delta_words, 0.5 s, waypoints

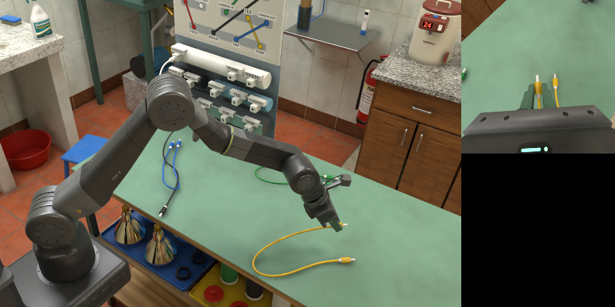R 307 877 841, 54 84 6, 12 0 -99, 15. Base. Camera 979, 1 60 80, 100 -2 0

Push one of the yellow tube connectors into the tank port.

R left 4 up 190 away 40 tipnear 1 ccw 12 tipleft 3 close 14
